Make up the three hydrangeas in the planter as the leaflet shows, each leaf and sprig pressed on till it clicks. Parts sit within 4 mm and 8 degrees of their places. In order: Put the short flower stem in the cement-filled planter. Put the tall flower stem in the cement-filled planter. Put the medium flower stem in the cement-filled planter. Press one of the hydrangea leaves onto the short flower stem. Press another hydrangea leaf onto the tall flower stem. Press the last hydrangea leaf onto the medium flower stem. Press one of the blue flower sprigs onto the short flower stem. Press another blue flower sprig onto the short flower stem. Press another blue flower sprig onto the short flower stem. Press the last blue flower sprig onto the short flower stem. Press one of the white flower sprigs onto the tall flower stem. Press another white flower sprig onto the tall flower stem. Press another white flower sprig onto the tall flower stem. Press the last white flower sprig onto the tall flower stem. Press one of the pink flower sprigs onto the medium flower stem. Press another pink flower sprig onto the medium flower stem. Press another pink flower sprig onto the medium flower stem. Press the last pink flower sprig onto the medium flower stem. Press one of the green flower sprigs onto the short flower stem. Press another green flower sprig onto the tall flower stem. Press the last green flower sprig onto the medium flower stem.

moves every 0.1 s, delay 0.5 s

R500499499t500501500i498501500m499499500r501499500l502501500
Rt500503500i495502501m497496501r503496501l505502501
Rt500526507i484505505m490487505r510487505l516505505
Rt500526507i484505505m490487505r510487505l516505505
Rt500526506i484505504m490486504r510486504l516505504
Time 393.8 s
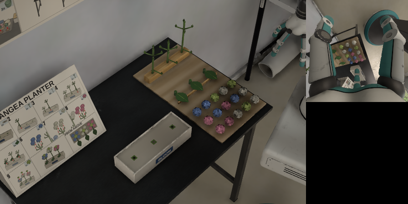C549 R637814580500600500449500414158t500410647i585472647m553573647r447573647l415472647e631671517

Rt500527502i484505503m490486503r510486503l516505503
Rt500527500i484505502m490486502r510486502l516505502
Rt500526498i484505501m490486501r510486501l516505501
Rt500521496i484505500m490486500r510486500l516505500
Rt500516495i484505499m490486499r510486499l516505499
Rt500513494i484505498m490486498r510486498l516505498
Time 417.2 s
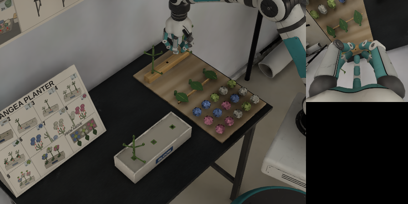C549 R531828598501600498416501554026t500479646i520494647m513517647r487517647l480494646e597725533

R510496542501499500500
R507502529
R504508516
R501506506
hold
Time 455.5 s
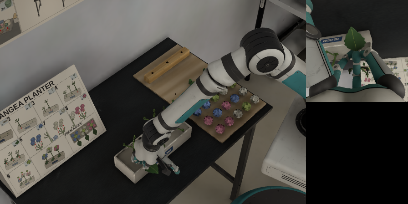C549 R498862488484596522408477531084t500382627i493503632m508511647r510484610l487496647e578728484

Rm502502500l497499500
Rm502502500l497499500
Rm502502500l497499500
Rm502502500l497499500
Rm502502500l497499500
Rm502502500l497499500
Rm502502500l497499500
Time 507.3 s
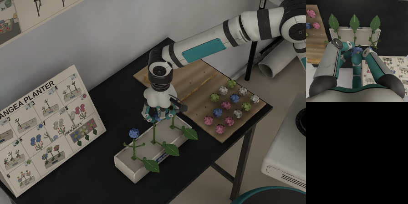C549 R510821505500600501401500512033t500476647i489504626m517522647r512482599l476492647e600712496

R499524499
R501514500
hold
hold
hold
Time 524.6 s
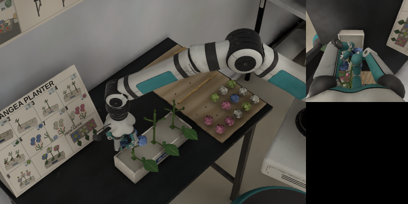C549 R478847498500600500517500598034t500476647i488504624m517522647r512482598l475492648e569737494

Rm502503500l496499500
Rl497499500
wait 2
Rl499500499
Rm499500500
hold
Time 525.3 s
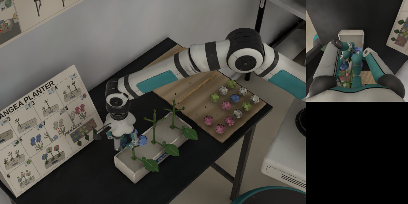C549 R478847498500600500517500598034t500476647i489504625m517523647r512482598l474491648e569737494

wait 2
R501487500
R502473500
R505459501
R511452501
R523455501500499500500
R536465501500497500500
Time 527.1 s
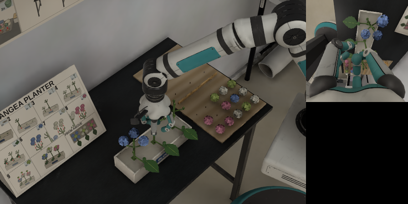C549 R509826498500600499506501600035t500476647i489504625m518525647r512482599l471491647e598712494

R539519534501493499500
R535519537501493499500
R532519540500494500500
R531520542500494500500
R530519542501494500500
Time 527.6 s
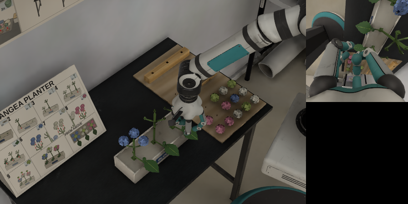C549 R538836507499600499494501600035t500476647i489504625m518525647r512482599l471491647e614706496

R530519542501495500500
R530519542501495500500
R530519543501494500500
R530519543501494500500
R530519543501494500500
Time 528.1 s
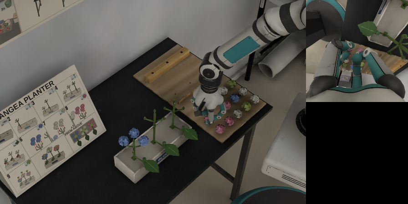C549 R554846526500600499483501599035t500476647i489504625m518525647r512482599l471491647e616706501

R529519542501495499500
R529519542501495499500
R529519542501494500500
R527519539501495500500
R519518528501497500500
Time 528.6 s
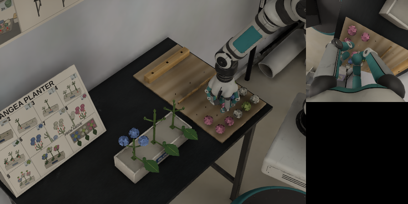C549 R572858550499600499471501596035t500476647i489504625m518525647r512482599l471491647e613710516

R511517517501498500500
R505511507
hold
hold
hold
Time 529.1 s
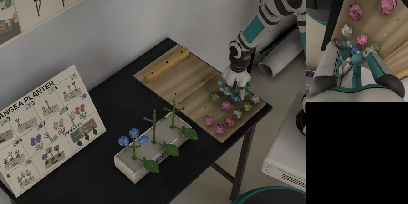C549 R586867569499600499463501593035t500476647i489504625m518525647r512482599l471491647e614715530

hold
hold
R500499500
hold
hold
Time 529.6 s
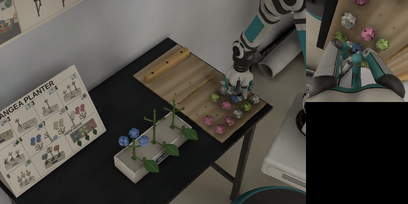C549 R589872574500600500461500592035t500476647i489504625m518525647r512482599l471491647e613719535

hold
R501508499500500499500
R501516499
R501518499
R501514499
R501508500
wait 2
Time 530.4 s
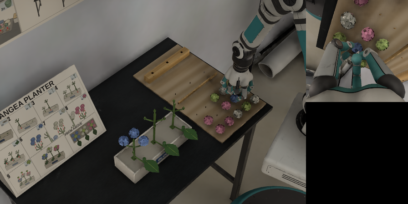C549 R589875573501600500461501592035t500476647i489504625m518525647r512482599l471491647e611721538

hold
hold
Rm498497500l503501500
hold
Rm498497500
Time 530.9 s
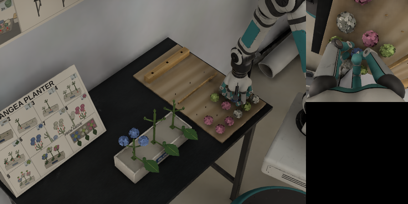C549 R589880574501600500461501592035t500476647i489504625m518525647r512482599l471491647e609723540

Rl503501500
Rm499497500l503501500
Rm498496499
Rl503501500
Rm496496498l504501500
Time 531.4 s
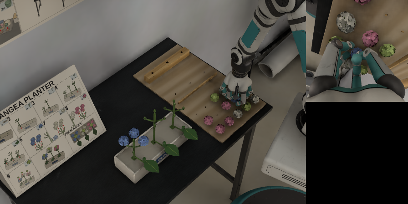C549 R589880574501600500461501592034t500476647i489504625m516523647r512482599l473491647e609723540

Rl504502499
Rm495497498l506503498
R501500499m495498498
hold
hold
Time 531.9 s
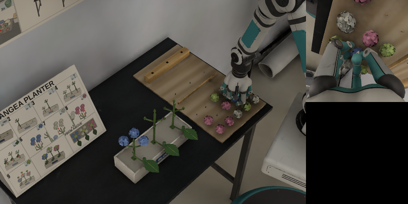C549 R589880574501600500461500592033t500476647i489504625m517521647r512482599l474491648e609723540

hold
R501488499
R500476498
R495473489500499500500
R488477477
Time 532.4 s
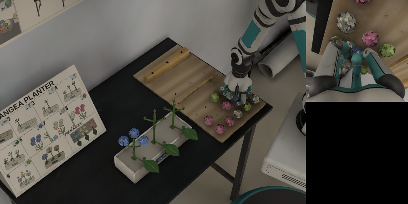C549 R589880573501600500461500592033t500476647i489504625m515522647r512482599l475491648e609723540

R481481465500498500500
R478483457
R476485454499498500500
R476485454499497501500
R476485454
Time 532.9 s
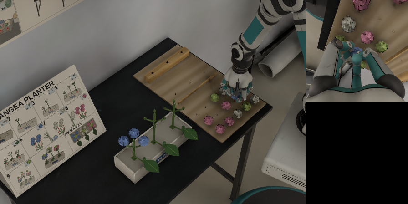C549 R587871570501600500460500592033t500476647i489504625m515522647r512482599l475491648e612718534

R476485453499498500500
R475485453499498500500
R475485454499498501500
R476485454499498501500
R476485454499497501500
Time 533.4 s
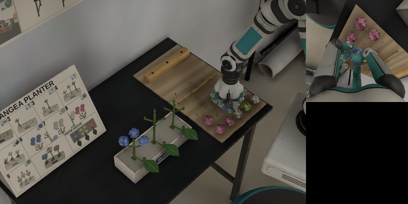C549 R573862545500600500457500590033t500476647i489504625m515522647r512482599l475491648e611710514

R475485454
R474485455499498500500
R472485457499498500500
R468485460499497501500
R463485464499497501500
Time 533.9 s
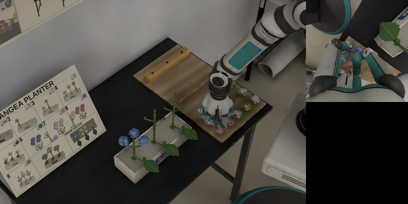C549 R559854521500600500453500588033t500476647i489504625m515522647r512482599l475491648e612707501

R459485468499498500500
R456485474499498500500
R453485480499498500500
R450486486499498501500
R449487491499498501500
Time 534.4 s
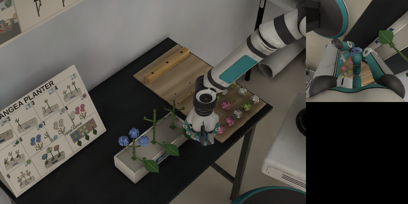C549 R542846499500600501449499586033t500476647i489504625m515522647r512482599l475491648e610707494

R449488495500498501500
R449488497500498501500
R450488497500498500500
R455490497500498500500
R467496498500498501500
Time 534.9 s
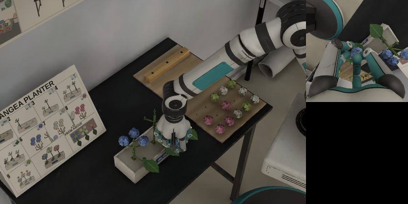C549 R519840489500600500446500584033t500476647i489504625m515522647r512482599l475491648e599712491

R480501499
R492501500
R499500500
hold
hold
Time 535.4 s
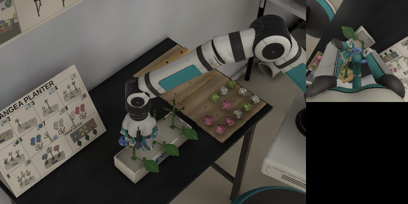C549 R491835488501600500443500582033t500476647i489504625m515522647r512482599l475491648e581724490

hold
hold
R502498501
hold
hold
hold
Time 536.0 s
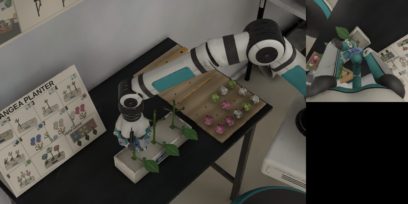C549 R489836488500600500442500582033t500476647i489504625m515522647r512482599l475491648e579726490

R500508502
R500516502
R500519502
R501517501
R502513501
R502509500
R501504500
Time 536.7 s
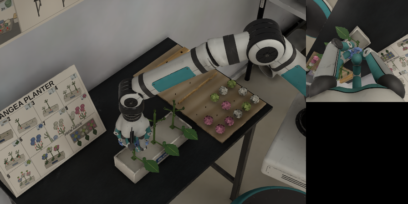C549 R489837488500600500442500582033t500476647i489504625m515522647r512482599l475491648e579726490

hold
hold
hold
R501500500
R500502500
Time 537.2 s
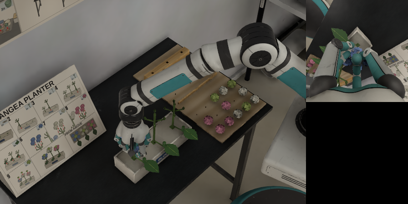C549 R489846488500600500442500582033t500476647i489504625m515522647r512482599l475491648e576729490

R500504500
R501505500
R502507501
R502509501499500500500
R502509501m501499500
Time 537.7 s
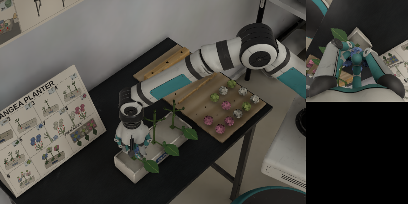C549 R488846488500600500442500582033t500476647i489504625m515522647r512482599l475491648e575729490

hold
R503505501m501500500l504503498
R503502501l504503499
R503499501m499500500l504502499
R502497501m498499500
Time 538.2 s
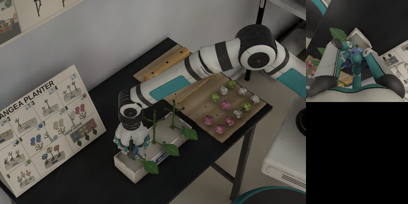C549 R488847488500600500442500582033t500476647i489505623m515522646r512482598l475491648e574730490

hold
hold
hold
Rm501500500l496499500
Rl497499500
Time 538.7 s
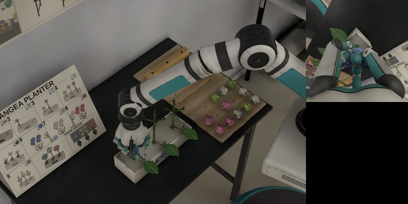C549 R488847488500600500442500582034t500476647i489505624m517523647r512482598l476491648e575730490

hold
Rm499500500
Rm500501500l499500500
Rl498500500
Rm501501499l498500499
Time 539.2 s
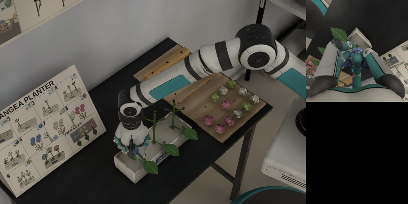C549 R488847488500600499442501582034t500476647i489505624m517523648r512482598l475491648e575730490

hold
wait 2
R502487500m500501500
R503475501
R510466502
R520467504
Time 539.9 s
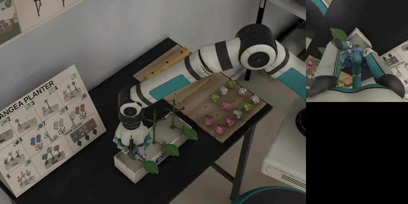C549 R488847488500600499442500582035t500476647i489505624m518524647r512482598l471490647e575730490

R533479507
R545496509
R550507510
R551511510
R550513512
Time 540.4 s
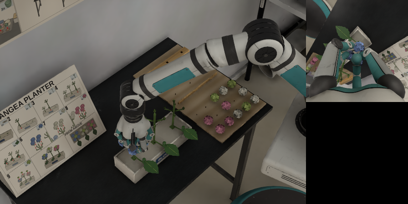C549 R492835489500600499442500582035t500476647i489504625m518525647r512482599l471490647e582723491

R549514515
R548515520
R546515523
R544515527
R542515530
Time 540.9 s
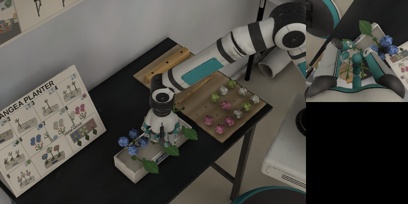C549 R514837493499600499442500582035t500476647i489504625m518525647r512482599l471490647e595714492

R539516533
R537516534
R536516535
R536516536
R536516536
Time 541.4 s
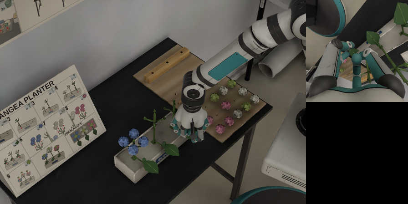C549 R539846504499600499442500582035t500476647i489504625m518525647r512482599l471490647e607708495

R536516536
R536516536
R536516537
R536516537
R535516536
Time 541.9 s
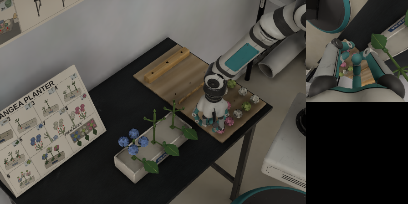C549 R559855522500600499442501582035t500476647i489504625m518525647r512482599l471490647e612707502

R534515535
R532515532
R523516524
R513516514
R506510506
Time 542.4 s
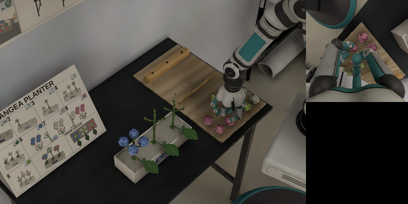C549 R578863541499600499442501582035t500476647i489504625m518525647r512482599l471490647e613709512

hold
hold
hold
R500500500
R500501500
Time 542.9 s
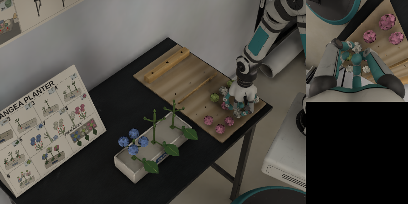C549 R590872553500600499442501582035t500476647i489504625m518525647r512482599l471490647e613714525

R500508500
R500515499501501500500
R501518499
R501515500
R501508500
